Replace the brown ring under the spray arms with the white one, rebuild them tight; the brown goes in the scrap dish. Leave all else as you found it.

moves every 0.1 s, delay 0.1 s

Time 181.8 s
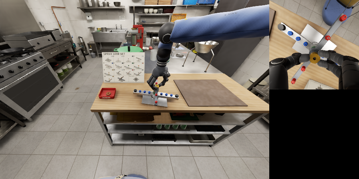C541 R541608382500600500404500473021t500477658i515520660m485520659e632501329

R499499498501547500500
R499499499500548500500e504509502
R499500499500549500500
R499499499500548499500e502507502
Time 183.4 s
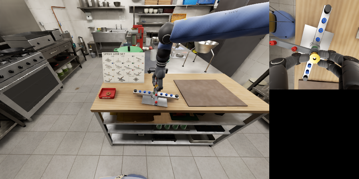C541 R540608382501600500496500600022t500476658i515520660m485521659e631498328

R500499501500470500500t500497500i500503500m500503500
R499499500500457500500t500497500i500504500m500504500e498494498
R498499500500452500500
R498498499500452500500t500498500e497491497
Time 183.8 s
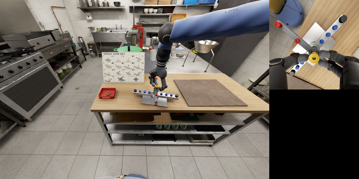C541 R540608382500600500448500585029t500472658i515524660m485524660e630495327

R499498499500452500500t500499500
R499498499500451500500e497492497
R499499499499452500500t500501500i500501500m500501500
R498498499500453500500i500502500e496492498
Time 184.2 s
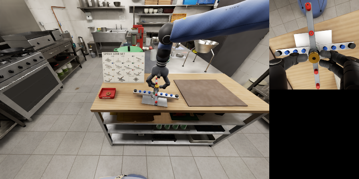C541 R540608382500600500404500530032t500471658i515525660m485525660e628491326

R498499499500452500500
R499498498500452500500i500501500e496491497
R500499498500452500500
R499498499500452500500e496491496
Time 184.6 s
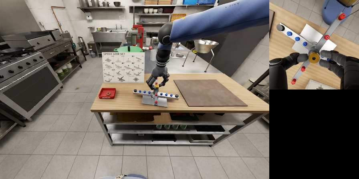C541 R540608382500600500409500459032t500472658i515527660m485526660e626487325

R499498499500452500500
R499498499500452500500e495491497
R499499499500452500500
R499499499500451500500e495490497
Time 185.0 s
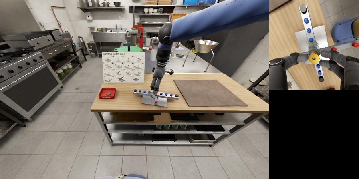C541 R541608382500600500459500409032t500472658i515527660m485526660e624483323

R499499499500452500500
R499498499500452500500e494490496
R499498499500452501500
R499498499500452501500e494490496
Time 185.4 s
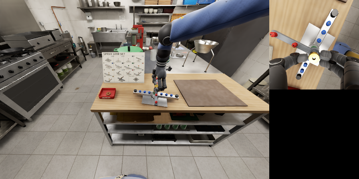C541 R541608382500600500530500405032t500472658i515527660m485526660e621478321

R499499499500451500500
R499499499500451500500
R499499499500452500500e493491496
R500499499500453500500
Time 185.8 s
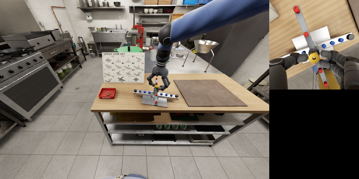C541 R541609382500600500586500449032t500472658i515527660m485526660e617473320

R499498499500452500500e491488495
R499498499500452501500
R499498499500452501500
R499498499500452500500e490490496
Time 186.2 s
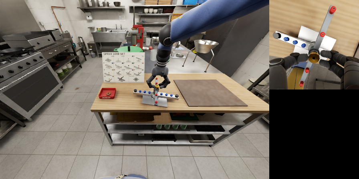C541 R541608382500600500598500519032t500472658i515527660m485526660e613468318

R499499499500452500500
R498499499500452500500e488489497
R499498500500458500500
R499498499500475500500
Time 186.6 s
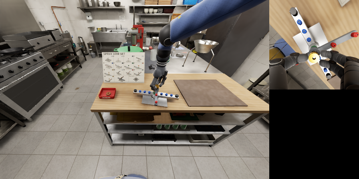C541 R541608382500600500568500573032t500472658i515527660m485526660e608463316

hold
hold
hold
Rt500505500i500495500m500495500
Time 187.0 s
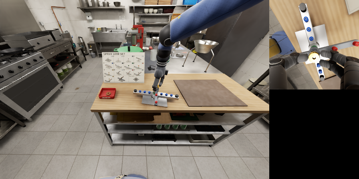C541 R541608382500600500551500586032t500472658i515527660m485526660e606461315

R498499499500501500500e508509504
R498499500500502500500t500501500i500495500
R500499500500503500500t500498500i500495500m500495500
R499499500500508500500i500495500
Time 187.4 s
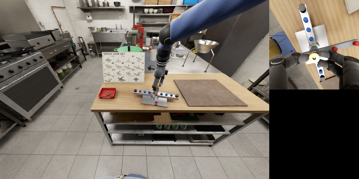C541 R541608382500600500552500585025t500474659i515521660m485521660e608463316

R499499499500516500500i500495500m500495500
R499499499500529500500t500502500i500499500m500499500
R499499499500542499500t500506498i500498499m500497499
R499499498500547499500t500510496i500496497m500495497e510512506
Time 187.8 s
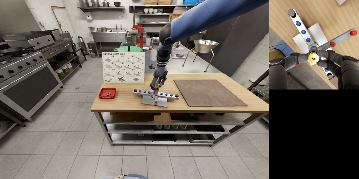C541 R541608383500600500577500564024t500473659i515518660m485519660e611465316

R499499499501549499500t500511495i500494496m500494496
R499499499501549500500t500511496i500492497m500492497
R499498499500549500500e511513505
R499498499500548500500
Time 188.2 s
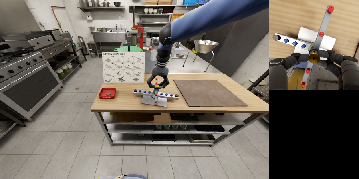C541 R541608382500600500600500496021t500475658i515518660m485518660e616470318

R499499499500548499500
R499499499500549499500e508513506
R499499499500548500500
R499499499500548500500e508512505
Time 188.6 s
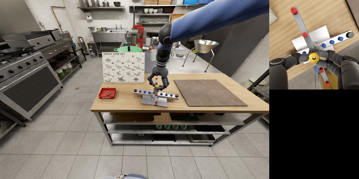C541 R541608382500600500572500431021t500475659i515518660m485518660e619475320

R499499499500549500500
R499499499500548499500
R499499499500548499500e506513505
R498499499500548500500
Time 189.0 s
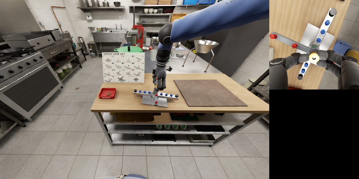C541 R541608382500600500517500401021t500475659i515518660m485518660e623481322

R499498499500549500500e507512504
R499499499500548500500
R498499499500548499500e505511505
R499499499500548499500
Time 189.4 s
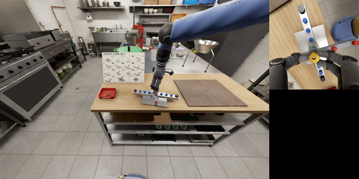C541 R540609382500600500440500420021t500475659i515518660m485518660e625485324

R499499499500549499500e505511504
R498499500500548500500
R499499500501548500500e506512503
R499498499501548500500
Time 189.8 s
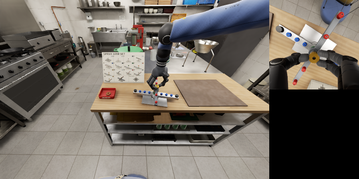C541 R540608382500600500402500480020t500475659i515518660m485518660e627489325

R498499499500548500500e504511504
R499499500499548500500
R498498500500549499500e503510504
R499499500500549499500
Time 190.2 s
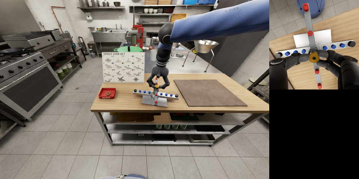C541 R540608382500600500414500550020t500475659i515518660m485517660e629494326

R499499500500548500500e504510503
R499499500500548500500
R499498500500548500500
R499498500500542500500e503509502
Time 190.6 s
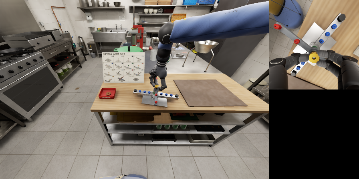C541 R541608383500600500469500595020t500475659i515518660m485517660e630497328

R499499500500524500500
R498498500500508499500
hold
hold
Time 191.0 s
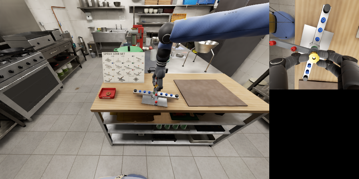C541 R540608382500600500500500600020t500475659i515518660m485517660e631499328

Rt500507497i500495498m500496498e501497498
R499499500500497500500t500502499i500499499m500499499e498491497
R499499500500491500500t500499500i500501500m500501500e495484495
R498499499500482500500t500498500i500502500m500503500
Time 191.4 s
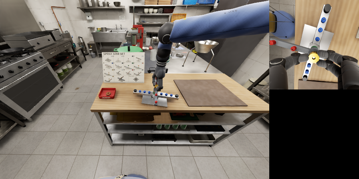C541 R540608382500600500498500600021t500474659i515518660m485517660e630497328

R498498499500469500500t500497500i500504500m500504500e498491496
R499499499500457500500t500495500i500507500m500507500
R499498499500452500500m500507500e497491497
R498498499500452500500t500500499m500505500
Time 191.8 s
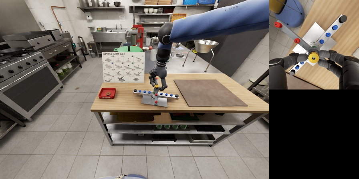C541 R541608382500600500448500586032t500469659i515524661m485523660e628492326

R499498499500452500500t500503500e497491497
R499500499500452500500t500503500
R499498499500452500500t500502500e496491496
R499499499500454500500
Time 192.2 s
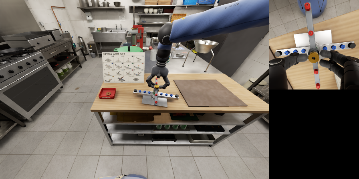C541 R540609383500600500405500530033t500471659i515526661m485527660e626488325

R498498499500455500500e501501500
R499498499500454500500
R499499499500453500500e498495498
R499499499500452500500
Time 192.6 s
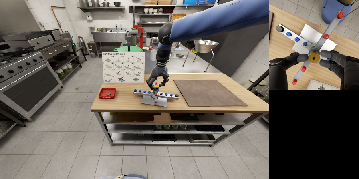C541 R540608382500600500407500462033t500472659i515526661m485527660e625486324

R499498498500452500500e495490497
R499499498500452500500
R499499499500452500500e494491497
R499499499500452500500
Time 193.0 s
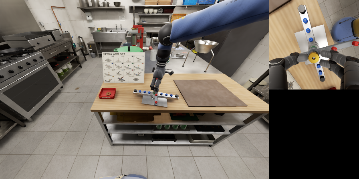C541 R540609382500600500456500410033t500472659i515526661m485527660e623481323

R499498499500452500500e494490496
R499498499500452500500
R499498499500451500500e493489496
R499499499500452500500
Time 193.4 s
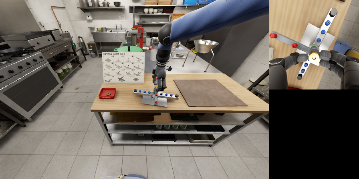C541 R540608382500600500518500402033t500472659i515526661m485527660e620476321

R499499499500452500500e493490496
R500499499500452500500
R499499499500452501500e493490496
R499498499500452501500
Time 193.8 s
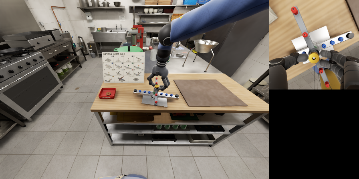C541 R541608382501600500579500439033t500472659i515526661m485527660e616471319

R499498499500452500500
R499499499500452500500e490491497
R499499500500452500500
R499499499500452500500
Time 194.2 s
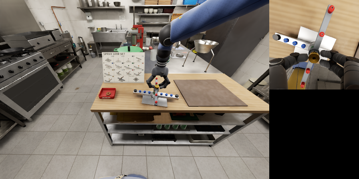C541 R541608382500600500599500515033t500472659i515526661m485527660e612466317

R499498499500452500500e489489496
R500498499500452500500
R499498499500455500500e488490497
R499499499500472501500
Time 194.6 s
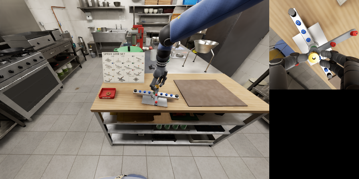C541 R541609382501600500564500576033t500472659i515526661m485527660e606461315

R499498500500490500500
hold
R498499500500500500500
R498499499
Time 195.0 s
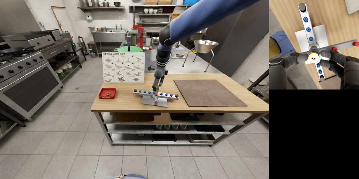C541 R541609383500600500550500586033t500472659i515526661m485527660e604459314

Rt500504500i500495500m500496500
Rt500505500m500495500e504505502
R499499499500501500500t500499500i500494500m500495500e508508504
R499499500500502500500i500494500m500495500e507507504
R499499500500504500500i500494500m500495500
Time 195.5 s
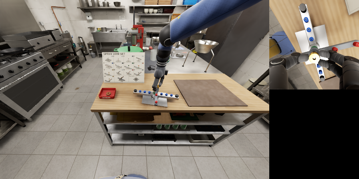C541 R541608382500600500551500586026t500474659i515522661m485523660e606461315

R499499499500508500500i500494500m500495500
R499498498500515500500t500501500i500500499m500495500
R499499498500529499500t500505499i500498498m500499499
R499499498500542499500t500508497i500495497m500496497
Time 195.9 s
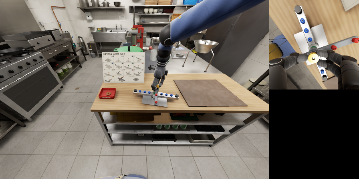C541 R541608383500600500562500579024t500471659i515518661m485518661e608462315

R498499498500548500500t500510496i500492496m500494496e512513506
R499499498500549500500t500509496i500491496m500492496
R498499498500549499500t500510496i500491496m500492496
R498499499500548499500e510514506
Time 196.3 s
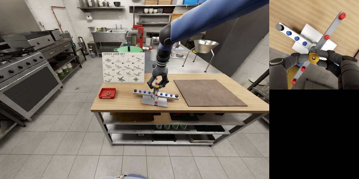C541 R541609382500600500595500532021t500474659i515517660m485518660e613467317

R498498499501548499500m500492497
R498498499501548499500
R498499499500549500500e509513506
R498499499500548500500
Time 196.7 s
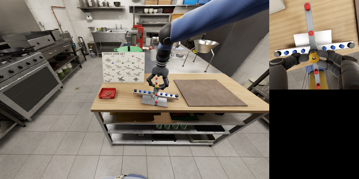C541 R541608382500600500592500461021t500475659i515518660m485518660e617472319

R498498499500548500500
R498498499500549500500e508513505
R498499499500548499500
R498499499500548499500
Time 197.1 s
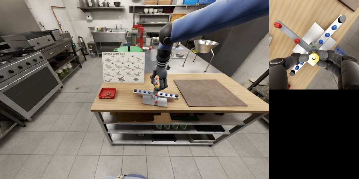C541 R540609382500600500543500410021t500475659i515518660m485518660e621477321

R498499500500548500500e507513505
R498498500500548500500
R498498500500549499500
R498499500500549499500e505512505
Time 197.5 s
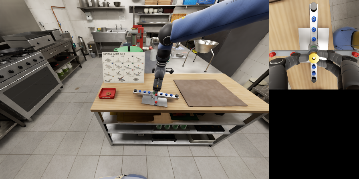C541 R540609382500600500473500404020t500475659i515518660m485518660e623482323

R498499500500548500500
R498498500500549500500e506512504
R499498500500549500500
R499498500500549499500e505511505
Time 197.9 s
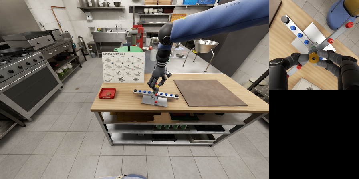C541 R540608382500600500411500454020t500475659i515517660m485518660e626487324

R499499500500548499500
R499498500500548500500e504511504
R499498500500548500500
R499498500500548500500e504510503
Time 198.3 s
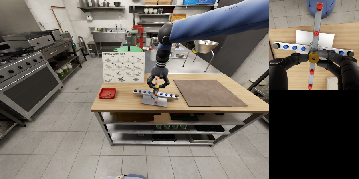C541 R540609382500600500403500525020t500475659i515517660m485518660e628491326

R499498500500549500500
R499499500500549500500e504511503
R499499500500549500500
R499498499500548499500e504510503
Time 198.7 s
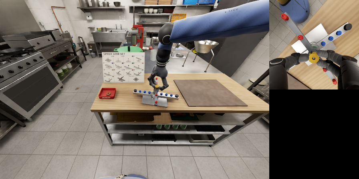C541 R540609383500600500445500583020t500474659i515517660m485517660e630495327

R499498499500542500500
R499498499500524500500
hold
Rt500508496i500492497m500494497
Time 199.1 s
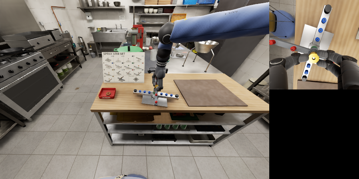C541 R540609382500600500498500600020t500474659i515517660m485517660e631499328

Rt500507496i500493497m500495497
hold
Rt500507497i500494498m500495498
Rt500503499i500497499m500498499e498496499
Rt500499500i500501500m500501500e496491498
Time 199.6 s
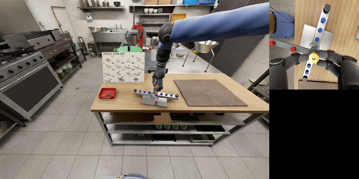C541 R540609382500600500499500600021t500474659i515517661m485518660e631499328

R499499499500494500500t500498500i500502500m500502500e494486496
R499499499500486500500t500497500i500503500m500503500
R499499499500473500500t500497500i500504500m500504500e496491497
R499499499500460500500t500496499i500508499m500507499
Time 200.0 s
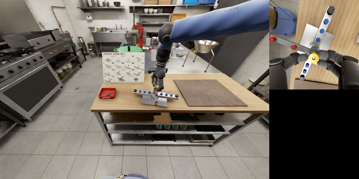C541 R540609383500600500484500599027t500471659i515520661m485520661e629493327

R498498499500454500500t500500499i500506499e496491498
R499499499500452500500t500502500m500504500
R499499499500452500500e496492497
R499498499500454500500
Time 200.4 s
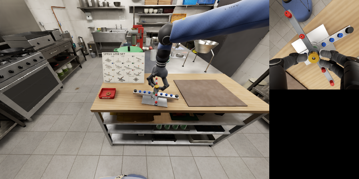C541 R540609383500600500425500566033t500471659i515526660m485526660e627489325

R498498499500455500500t500501500
R498498499500454500500
R499499499500453500500
R499499499500453500500
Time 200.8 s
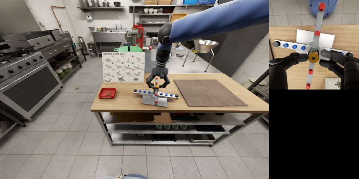C541 R540609382500600500400500502033t500472659i515527660m485527660e625486324

R499499499500453500500
R499498499500452500500e496491497
R499498499500451500500
R499499499500451500500e494490497
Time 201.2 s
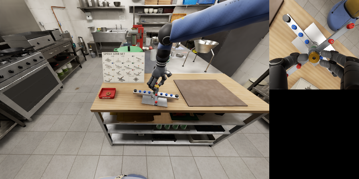C541 R540609382500600500423500436032t500472659i515527660m485527660e623483323

R499499499500452500500
R499499499500452500500e494491497
R499499498500452500500
R499498498500452500500e494490496
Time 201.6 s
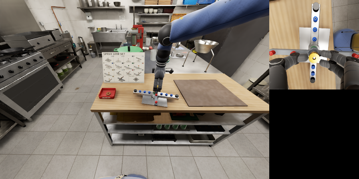C541 R540609382501600500485500401032t500472659i515527660m485527660e620478322

R499498499500451500500
R499499499500452501500e493490496
R499499499500452501500
R500498499500452500500
